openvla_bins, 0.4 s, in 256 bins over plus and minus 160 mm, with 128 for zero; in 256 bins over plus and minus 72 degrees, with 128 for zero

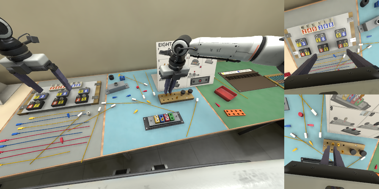R 151 -19 558, 0 65 76, 98 -14 12, 15. L -432 -28 466, 0 64 76, 100 -8 6, 128. Base. Head -6 50. Camera 486, 0 -64 -76

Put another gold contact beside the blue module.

130 138 150 128 128 128 30 128 128 128 128 128 128 255 128 128 128 128 128
